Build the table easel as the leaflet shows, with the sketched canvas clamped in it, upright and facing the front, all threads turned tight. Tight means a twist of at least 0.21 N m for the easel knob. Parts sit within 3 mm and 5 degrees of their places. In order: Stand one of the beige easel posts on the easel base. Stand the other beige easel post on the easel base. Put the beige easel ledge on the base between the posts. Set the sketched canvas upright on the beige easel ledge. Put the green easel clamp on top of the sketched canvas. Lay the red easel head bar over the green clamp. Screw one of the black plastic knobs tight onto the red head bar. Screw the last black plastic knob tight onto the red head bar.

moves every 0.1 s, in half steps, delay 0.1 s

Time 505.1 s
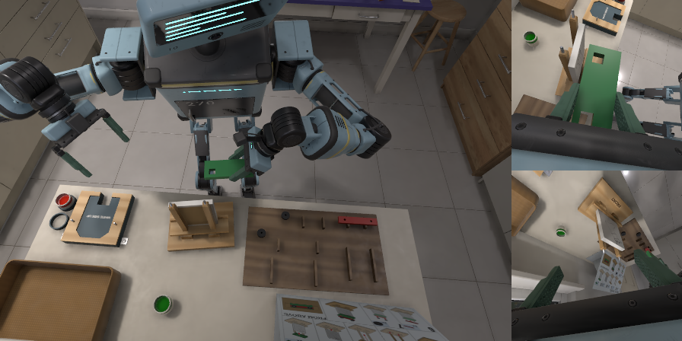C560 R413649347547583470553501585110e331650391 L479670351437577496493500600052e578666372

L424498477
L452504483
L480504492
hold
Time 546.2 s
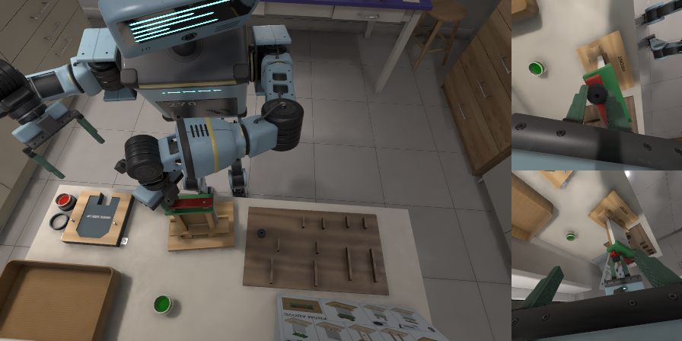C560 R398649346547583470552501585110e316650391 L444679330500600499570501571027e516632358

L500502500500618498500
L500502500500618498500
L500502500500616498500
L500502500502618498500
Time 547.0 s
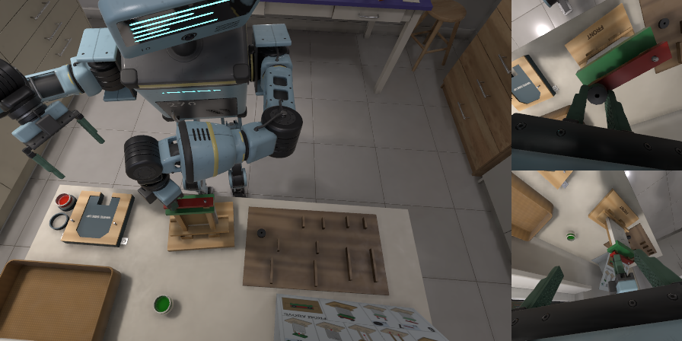C560 R398649346547583470553501585110e316650391 L444679330500600499564500423027e516638357

hold
hold
L500502498500450500511e498492500
L500502498500402500500
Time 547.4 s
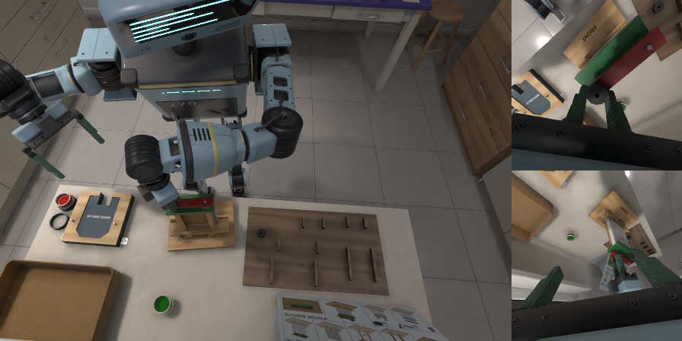C560 R398649346547583470553501585110e316650391 L444679330500600499563500422028e516637357

L500502498498384500500
L498500500498384500500
L498498500500384500500
L500500500500382500500e498482504
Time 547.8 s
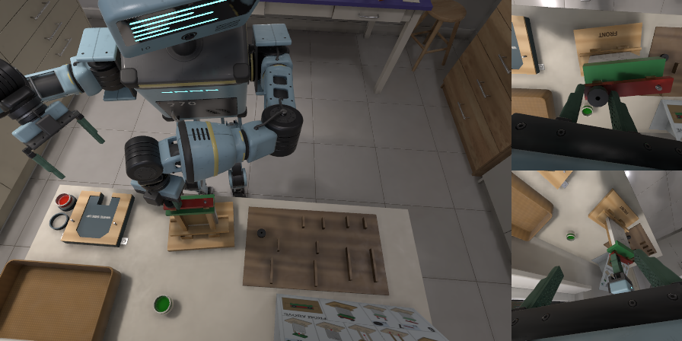C560 R398649346547583470552501585110e316650391 L444679329500600499600500496038e516635357

L500500500500382500500
L500498500498384502500
L500500500498384502500
L500500500500384502500
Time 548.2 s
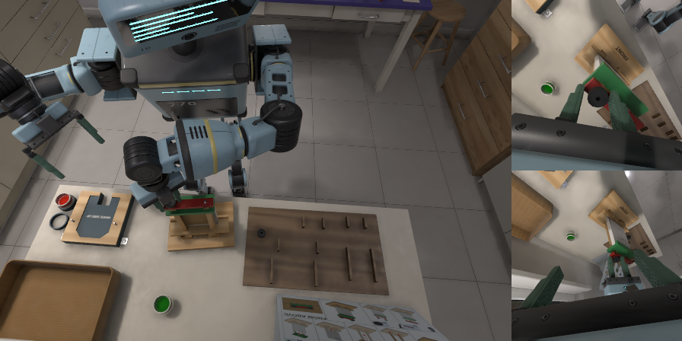C560 R398649346547583470553501585110e316650391 L444679329500600499574501567038e516632358

L500500500500382500500
L500500500498382500500e500480506
L500500500498382500500
L500498500500384502500
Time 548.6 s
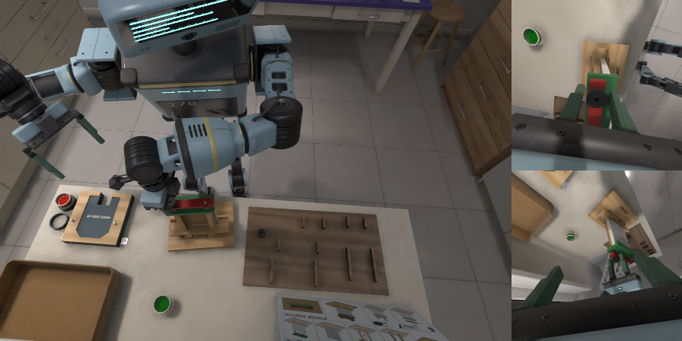C560 R398649346547583470553501585110e316650391 L444679329500600499497501600038e516630359

L500500500500382502500
L500500500498384502500
L500500500498384500500e498474510
L500498500500382500500
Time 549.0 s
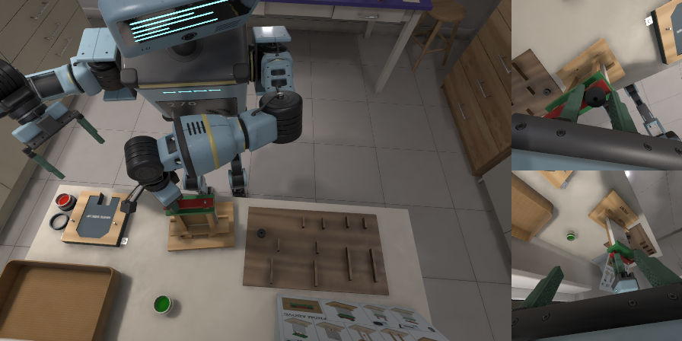C560 R398649346547583470553501585110e316650391 L444679329499600499415500553038e516625360

L500498500500382502500
L500500500500382502500
L500500500500382500500
L498500498498384500500
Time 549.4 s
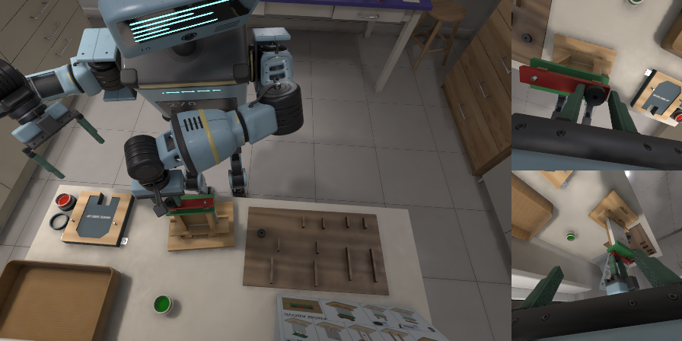C560 R398649346547583470553501585110e316650391 L444679329499600499402499479038e515621361

L498500500498384500500e490472514
L500500502500384502500
L502498500500384502500
L500498500500392502500
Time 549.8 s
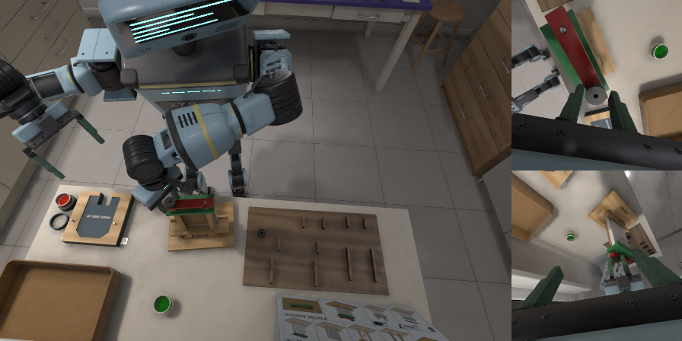C560 R398649346547583470553501585110e316650391 L444679329500600499453499412038e513616364

L500500500500432500500
L500500500500474500500
hold
L500500500
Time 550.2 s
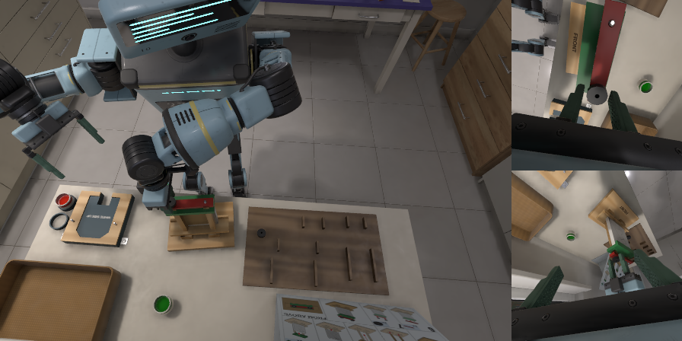C560 R398649346547583470553501585110e316650391 L444679329500600499504499400038e512613366

L500500500500508500482
L502500500500550498500
L504500500500594498500
L502500500502612498500
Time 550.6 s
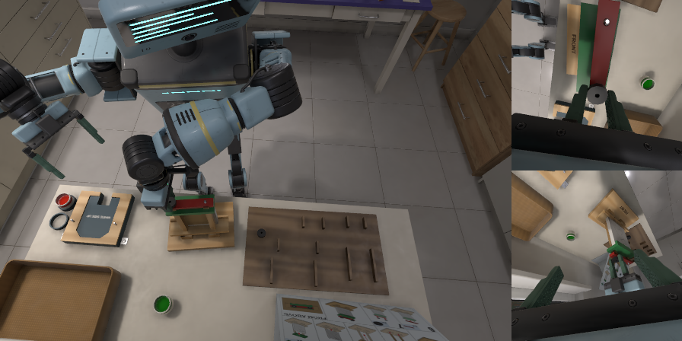C560 R398649346547583470552501585110e316650391 L444679329500600499489499401027e513614365

L502502500502616498500
L502502500500616498500e504518490
L502502500500618498500
L500502500500618496500
